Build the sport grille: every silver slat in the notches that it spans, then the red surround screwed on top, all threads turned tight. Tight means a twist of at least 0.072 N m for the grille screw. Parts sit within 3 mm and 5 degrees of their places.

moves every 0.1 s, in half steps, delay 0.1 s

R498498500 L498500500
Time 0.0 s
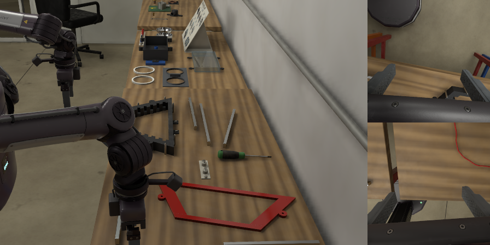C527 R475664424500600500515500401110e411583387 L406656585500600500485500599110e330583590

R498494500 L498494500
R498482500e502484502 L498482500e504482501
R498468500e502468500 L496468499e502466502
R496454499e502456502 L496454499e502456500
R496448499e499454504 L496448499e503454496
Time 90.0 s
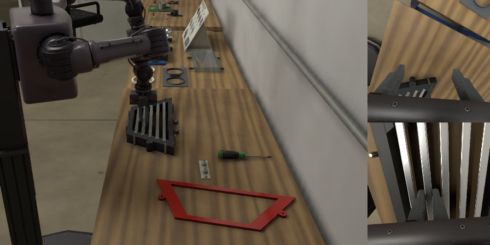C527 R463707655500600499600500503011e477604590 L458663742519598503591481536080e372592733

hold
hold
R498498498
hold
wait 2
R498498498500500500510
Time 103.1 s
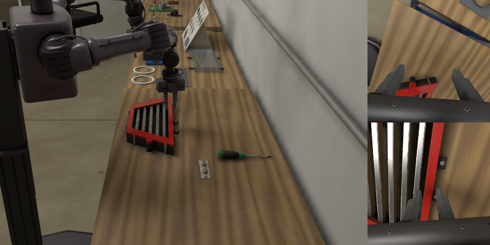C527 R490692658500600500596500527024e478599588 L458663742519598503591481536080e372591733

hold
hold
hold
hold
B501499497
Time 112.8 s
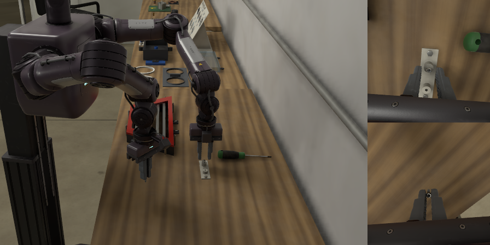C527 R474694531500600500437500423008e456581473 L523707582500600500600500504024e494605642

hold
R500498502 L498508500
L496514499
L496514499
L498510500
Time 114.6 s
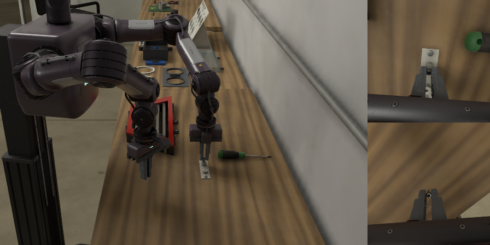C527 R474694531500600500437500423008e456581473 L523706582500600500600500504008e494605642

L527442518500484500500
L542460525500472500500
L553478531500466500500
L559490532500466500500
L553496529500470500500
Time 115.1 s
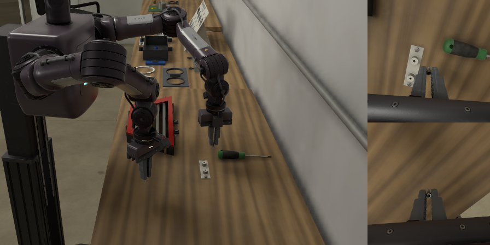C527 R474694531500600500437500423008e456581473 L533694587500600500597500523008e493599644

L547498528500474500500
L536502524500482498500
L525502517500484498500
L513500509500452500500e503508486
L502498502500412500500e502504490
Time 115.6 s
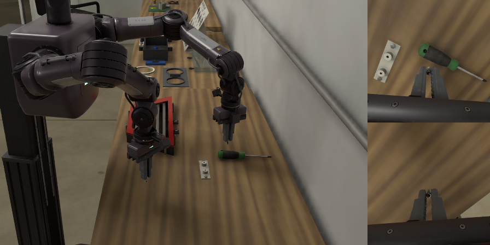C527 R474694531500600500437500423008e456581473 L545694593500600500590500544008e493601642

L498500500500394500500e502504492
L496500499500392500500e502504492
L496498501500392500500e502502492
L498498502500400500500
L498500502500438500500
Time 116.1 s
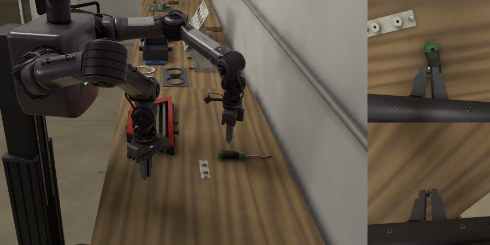C527 R474694531500600500437500423008e457581474 L545694593500600500517500599008e493601641

L496500501500478500500
hold
hold
hold
B500500505
B499500515
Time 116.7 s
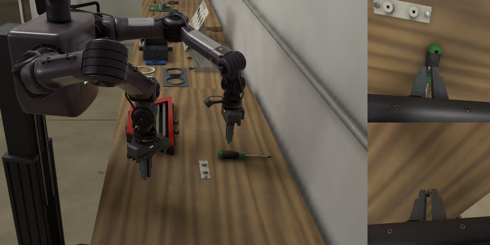C527 R474694531500600500437500423008e457581474 L545694594500600500489500599008e493603642

B498500526
B497501536
L497498504 B496501545
B495501554
B495500561
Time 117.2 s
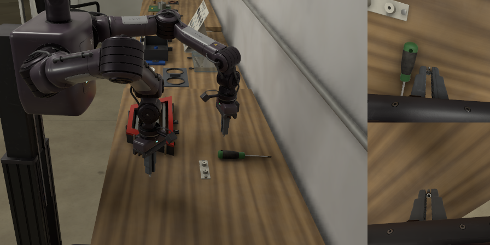C527 R478694540500600500445500416008e467581481 L542694610500600500478500598008e485603653

B495500567
B495501572
B494501575
B494501577
B494501578
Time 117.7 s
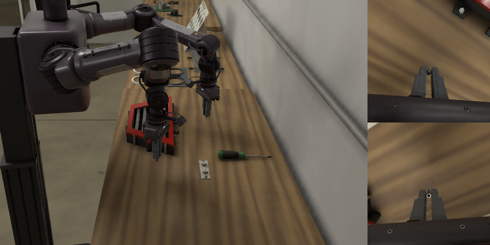C527 R481694564500600500469500405008e486581504 L525694648500600500454500589008e459603674

B494501578
B494500575
B494500571
B494501566
B495501559
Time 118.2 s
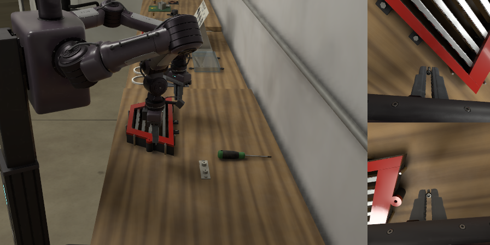C527 R478694591500600500498500400008e500581535 L496694684500600500430500571008e425603690

B496501552
R498500498 B497500544
B498500534
B498500524
B499501514
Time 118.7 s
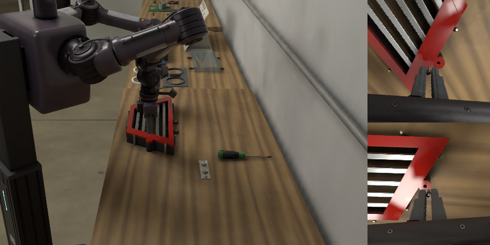C527 R472694607500600500517500401008e504581556 L472694702500600500418500557008e401603694

hold
hold
hold
hold
hold
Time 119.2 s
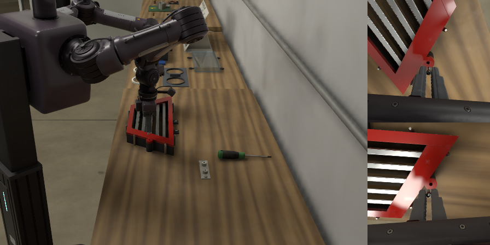C527 R471694609500600500519500402008e504581559 L469694704500600500416500555008e398603694

hold
hold
R498502498 L498502498
R501508496 L498506498
R501510496 L496510497
R501510496 L496510497
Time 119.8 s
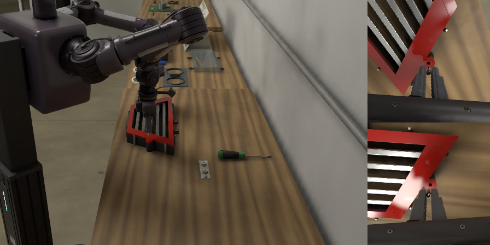C527 R471695609500600500519500402008e505581559 L469695704500600500416500555008e399603694

R500510498 L496508497
R500508498e506518499 L496508497
R498508498e506524499 L498508498
R498510498e507522497 L498508498
R498510500e506518499 L498510498
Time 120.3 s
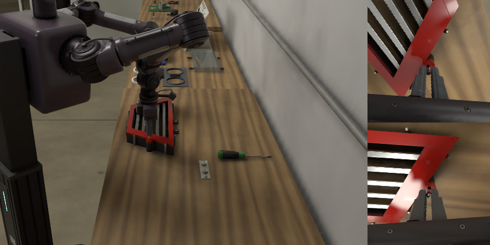C527 R472698608500600500519500402008e506585559 L469698704500600500416500555008e399605694

R498508498 L496510497
R498508500 L496508497
R498510500 L496508499
R498508500 L498508500
R498508498 L498508500
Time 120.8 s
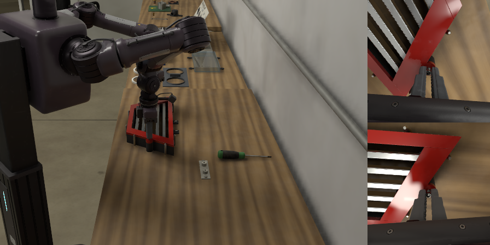C527 R472700608500600500519500402008e507588559 L469701703500600500416500555008e399606694

R498508498 L498508500
R498508500 L496508499
R498506500 L496504497
hold
hold
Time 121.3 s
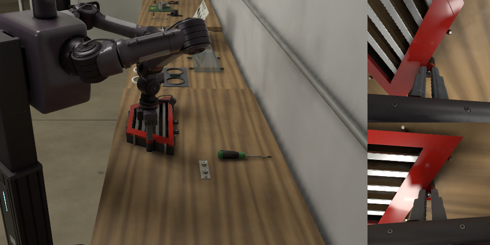C527 R472702608500600500519500402008e507589560 L469703704500600500416500555008e399608694

R496502499500546500500e506524493 L496502497500546500500
R496502499500592500500e512542480 L496502497500592500500
R496502499500608500500 L496502497500608500500
R496502499500610500500 L496502497500610500500e515476489
R496502499502610500500 L496502497500612500500
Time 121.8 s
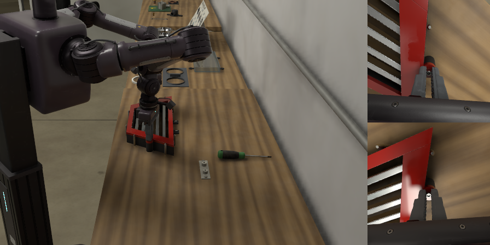C527 R472702608500600500466500406008e508595557 L469703704500600500457500590008e400604693

R496502499502610500500 L496502497500612500500
R496502499500612500500e502518498 L496502497500610500500
R496502499500612502500 L497502495500610500500e509500494
R496502499500610500500 L497502495500610500500
R496502499500610500500e501510496 L497502495500610500500e509506496
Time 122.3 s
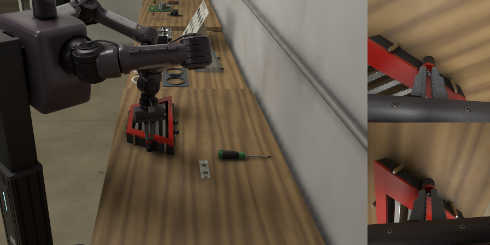C527 R472702608500600500402500483008e509600554 L469703704500600500556500583008e402599692

R496502499502610500500 L497502495500612500500e507510497
R496502499500610500500e500510498 L497502495500612500500e507512497
R496502499500610500500 L497502495500610500500
R496502499500610500500 L497502495500610502500e507508497
R496502499500610500500 L495502495500612502500
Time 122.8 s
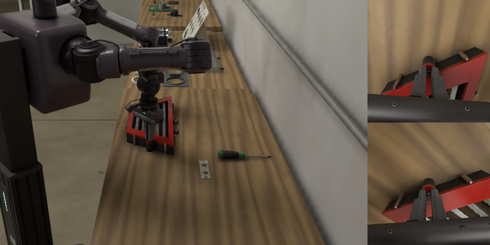C527 R472702608500600500435500576008e510603553 L469703704500600500600500494008e402598692

R496502499500612500500e501514496 L495502495498612500500e505508497
R496502499502610500500 L495502495498610500500e502512500
R496502499500610500500 L495502495500610500500e507506495
R496502499500610502500e500512498 L495502495500610502500e509504494
R496502499500610500500e500506500 L495502495500610502500e507508495
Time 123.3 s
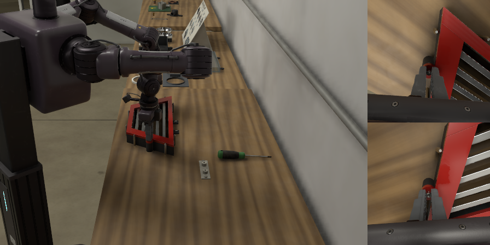C527 R472702608500600500533500595008e510607552 L469703704500600501545500411008e402599692

R496502499500610500500e499502504 L495502497498610502500e504510499
R496502499500610500500e501494506 L495500497498610502500
R496502499500612500500 L495500497500610500500e505502497
R496502499500612500500 L495500497500612500500e502510500
R496502499500610500500 L495500497500612502500
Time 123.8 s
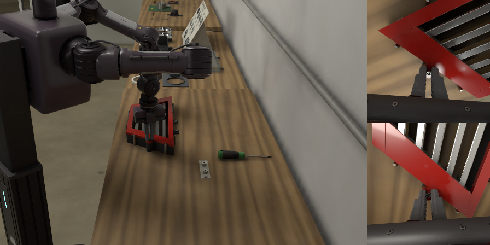C527 R472702608501600500598500520008e510607552 L469703704500600501446501416008e402599692

R496502499502604500510e498512498 L495500497500604502510
R496502499502580500507 L495500497500578500507
R496502499500550502500 L496500497498550500500
R496502499500524502500 L496500497500524502500
R496502499500508500500
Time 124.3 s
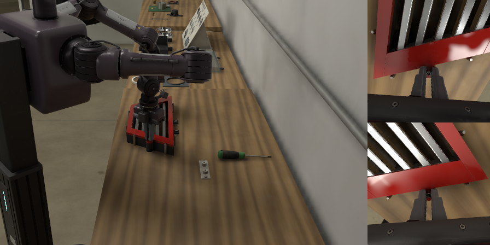C527 R472703608500600500582500443008e510609551 L469703704501600500402501482008e403595690

hold
hold
hold
hold
R498498500500454500500 L496500499500454500500
R498498500500408500500 L496500499500408500500
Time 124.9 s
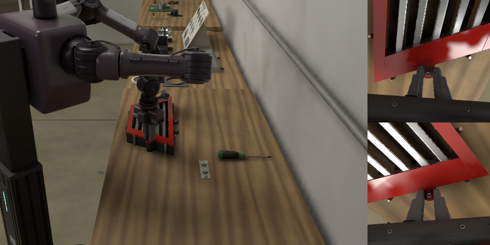C527 R472703608500600500583500444015e510610551 L469703703500600501402500481015e404595690

R498498500500392500500e501484506 L496498499500392500500
R498500500500390500500 L498500500500390500500
R498498500500392500500 L498498500500390498500
R498498498500392500500e500484508 L496498497500392498500
R498498500500390500500 L496500499500392500500
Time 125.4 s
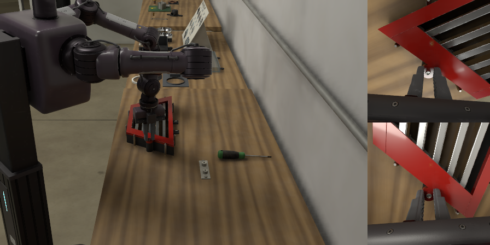C527 R472703608500600500591500541015e510607552 L469703703500600500466500406015e401602693

R498500500500390500500 L498500500500390500500
R498500498500392500500e498484508 L498500498500390500500
R498498500502392500500 L498498498500392500500e503516496
R498498500500390500500 L496498497500392500500e507498495
R498498500500390500500 L496498499500392500500
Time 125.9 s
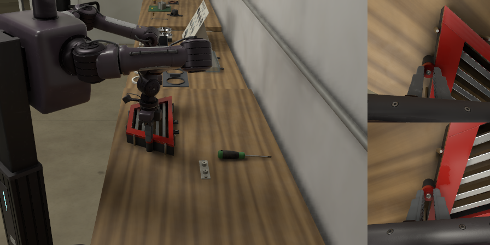C527 R472703608500600500511500599015e510602554 L469703703500600500564500423015e399608694

R498500498500392500500 L498498500500392500500e507504495
R498500498500392500500 L498500500500390500500e511494494
R498498500500390500500 L498498498500390500500
R498498500500390500500 L496498497500392500500e507502497
R498498500502392500500e496480507 L496500499500392500500
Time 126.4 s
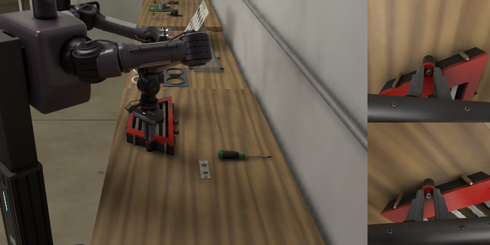C527 R472703608500600500419500559015e509598556 L469703703500600500599500516015e399608694

R498500498500392500500 L498498500500390500500e507502495
R498498500500390500500e499494506 L496500497500390500500e507504497
R498498500500390500500 L498498498500392500500e505504495
R498500498500392500500e500498502 L496500497500392500500e507502495
R498500500500392500500e502506498 L498498500500390500500e507504495
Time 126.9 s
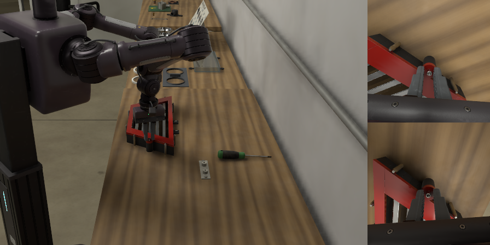C527 R472703608500600500408500460015e508594558 L469703703500600500536500593015e399608694

R498498500500392500500e503508496 L498498498500390500500e507504493
R498498500500390500500 L496498497500392500500e509504498
R498498498500390500500 L496498497500392500500e507508497
R498498500500396500485 L496498499500396500485e505502495
R498500500500422500500 L498498500500420500500
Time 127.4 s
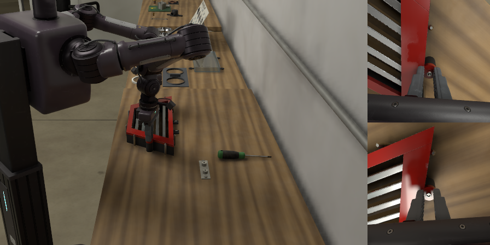C527 R472703608500600500487500401015e508593558 L469703703500600500438500579015e399609694

R498500498500452500500 L498498500500452500500
R498498498500478500500 L496500499500478500500
R498498500500492500500
hold
hold
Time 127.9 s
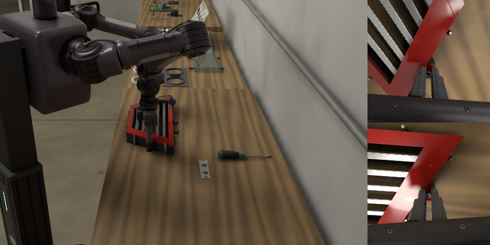C527 R472703608500600500520500402008e507591559 L469703703500600500417500555008e399610694

hold
hold
R498498500500548500500 L498500498500546500500e512488492
R498498500500594500500 L498500498500592500500
R498498500500608500500 L498500498500606500500
R498498500500608500500e503518495 L498498498500608500500e514478493
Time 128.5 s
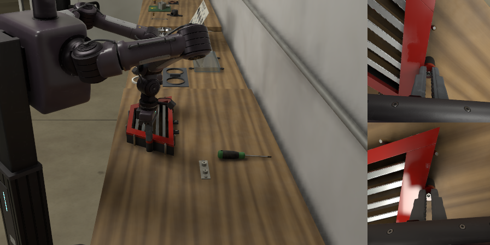C527 R472703608500600500475500403008e508593558 L469703703500600500448500586008e400607694

R498498500500608500500 L498498498500610500500
R498498500500608500500 L498498498500610500500
R498498500500610500500 L499498496500610500500e515476489
R498498500500610500500 L499498496498608500500
R496498499500608500500e501514494 L499498496498608500500e509498496
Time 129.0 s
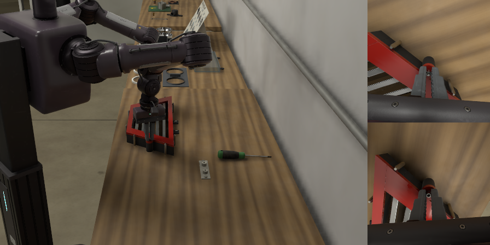C527 R472703608500600499404500473008e509598556 L469703704500600500548500588008e402600692

R496498499500608498500 L497498495500610500500e507508495
R496498499500610498500 L497498495500610500500e507508495
R496498497502610500500 L497498493498608500500e504510499
R496498499502608500500 L497498493498608500500e504508499
R496498499500608500500 L497498493498608500500e504506499
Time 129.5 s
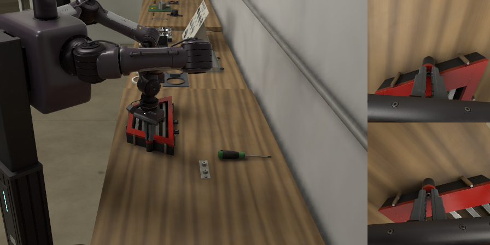C527 R472703608500600500428500569008e510603553 L469703704500600500600500504008e402599692

R496498499500610500500 L495498493498610500500e507504495
R496498499500608500500 L495498495498610500500e507504495
R496498499500608500500 L495498495500610500500e507506495
R496498499500610500500 L495498495500608500500e507506495
R496498499500610500500e500500502 L495498495498608502500e509504494
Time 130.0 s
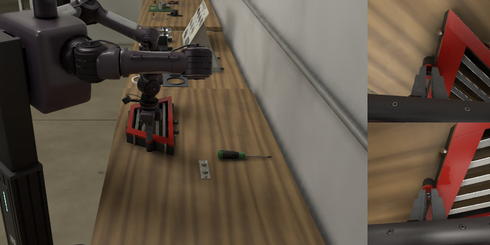C527 R472703608500600500523500597008e510607552 L469703704500600501553501415008e402599692

R496498499500608500500e499492506 L495498495500608502500e509504494
R496498499500608500500 L495498497500608500500e507506495
R496498499500610500500 L495498497498610500500e507508495
R496498499500610500500e500498502 L495498497500610502500e504506499
R496498499500608500500e501490506 L495498497500608500500
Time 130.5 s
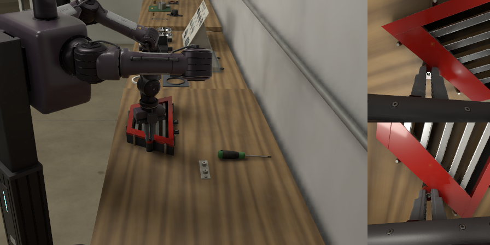C527 R472703608500600500596500529008e510608551 L469703704500600500454500411008e402599692

R496498499500608500500 L495498497500608500500e510492492
R496498499500604500510 L494498499500604502510
R496498499500578500507 L494498499500578502507
R498498500500548500500e500504500 L494498499500548500500
R498498500500524500500 L496498499500522500500
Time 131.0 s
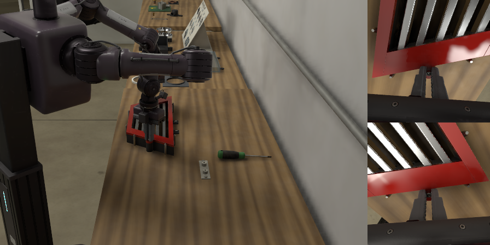C527 R472703608500600500584500445016e510609551 L469703703500600500402500479008e403596690

hold
L496498499500500500500
hold
hold
hold
R498498500500454500500 L498498498500454500500
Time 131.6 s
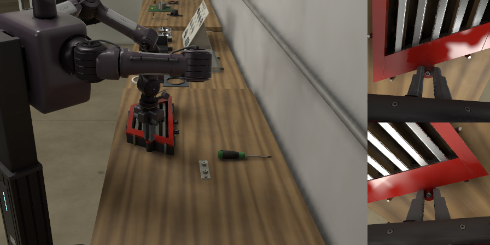C527 R472703608500600500580500440015e510609551 L469703703500600500401500485015e404595690

R498498500500408500500e501488506 L498498498500408500500
R496498499502392500500 L496500499500392500500
R496500499500390500500e500484510 L498500500500390500500
R498500500500390500500 L498498502502390500500
R498498498500392500500 L496498499502392500500
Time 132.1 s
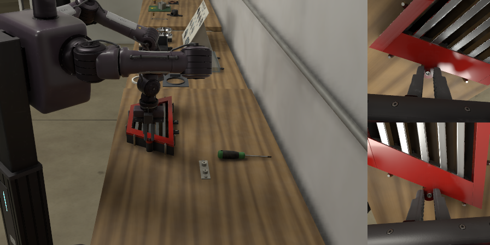C527 R472703608500600500599500511015e510606552 L469703703500600500439500421015e402600692

R498498498500392500500e498486510 L496500497500392500500
R498498500502390498500 L498498498500392498500
R498498500500390500500e498482510 L498498500500392500500
R498498500500392500500 L498498500500392500500e505512495
R500500500500392500500 L498500500500390500500e509504496
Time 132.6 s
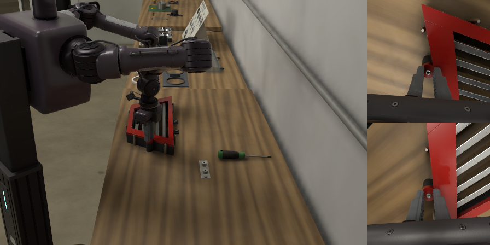C527 R472703608500600500540500592015e510601554 L469703703500600500537500407015e400608694

R498500498500392500500 L496498497500392500500e507504497
R498498498500390500500 L496498497500392500500e507504497
R496498499502390500500 L498498500500392500500e505504495
R498498500502392500500 L498498498500390500500e507502495
R498498500500392500500 L496498497500390500500e507500497
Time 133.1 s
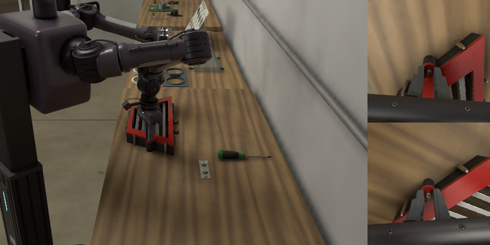C527 R472703608500600500441500581015e509596556 L469703704500600500599500485015e399608694

R498500498500390498500 L496498499502392500500e505500495
R498500500500390500500e500506500 L496500499500390500500e511502494
R498498498500392500500 L498498498500390500500
R500498498500392500500 L498498498500392500500e509506498
R500498500500390500500e500504500 L496500497500392500500e507500493
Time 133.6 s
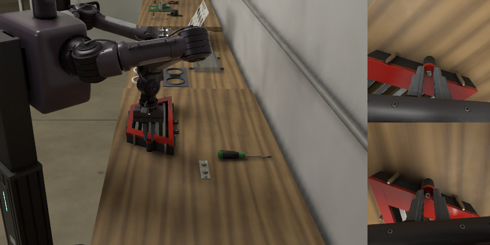C527 R472703608500600500400500491015e508594557 L469703703500600500563500578015e399608694

R498500500500390500500 L496498499500390500500e505500495
R496500497500392500500e500498502 L498498500500390500500e507504493
R498498500500392500500e500506498 L498498500500390500500e507508493
R498498500500390500500 L498498498500392500500e507504495
R498498500500396500485 L496498497500396500485
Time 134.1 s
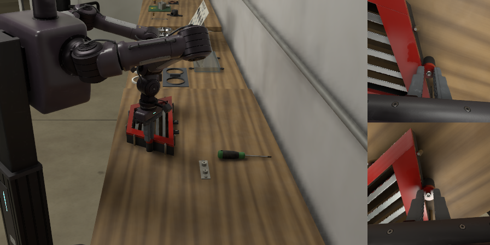C527 R472703608500600500458500409015e508594558 L469703703500600500464500593015e399609694

R498498498500422500500 L496498497500422500500
R498498498500452500500 L496500499500452500500
R498500500500476500500 L498498500500476500500
hold
hold
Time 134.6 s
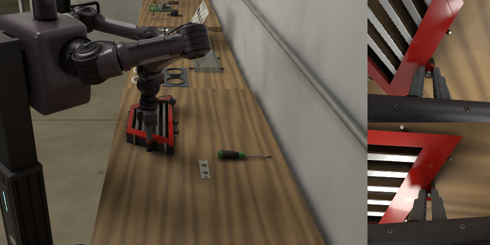C527 R472703608500600500519500402008e508592558 L469703703500600500416500555009e399611694

hold
hold
R498500500500546500500 L498498498500546498500e509484498
R498500500500594500500 L498498498500594498500e511466494
R498500500500608500500 L498498498500610500500
R498500500500608500500 L498498498500608500500
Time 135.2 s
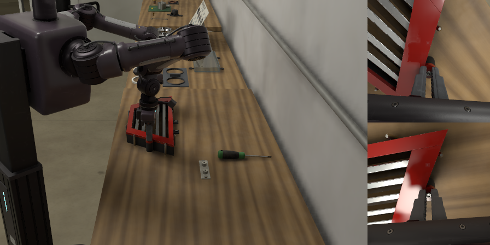C527 R472703608500600500485500401008e508594557 L469703703500600500440500580008e399607694

R498500500500610500500 L498498498500608500500
R496500499500610500500 L498498498500610500500
R496500499502608500500e501514494 L499498496500608500500
R496500499502610500500 L499498496500608500500
R496500499500610500500 L497498495500610500500e512492490
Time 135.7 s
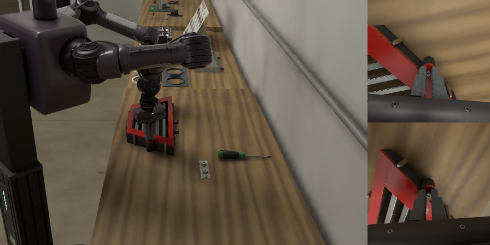C527 R472703608500600500407500462008e509599555 L469703704500600500538500593008e401601692

R496500499500608500500 L497498495500610500500e507500495
R496500499500608500500 L497498495498610500500e507506495
R496500499500610500500 L497498495498610500500e504510499
R496500499500610500500 L497498495500608500500e504510499
R496500499500610500500 L497498495500608500500e507504495
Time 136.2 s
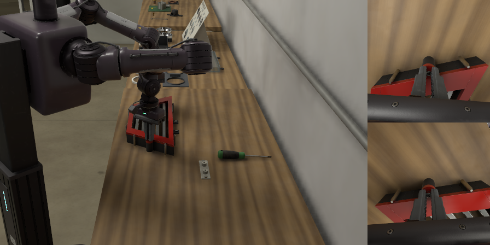C527 R472703608500600500421500561008e510604553 L469703704500600500599500513008e402600692

R496498499500608500500 L495498495498610500500e505502497
R496498499500608500500 L495498495498610500500e507504495
R496498499500610500500 L495498495500608500500e509506494
R496498499500610500500e499496504 L495498495500608500500e509508494
R496498499500608500500e499490506 L495498495500608500500e509506494
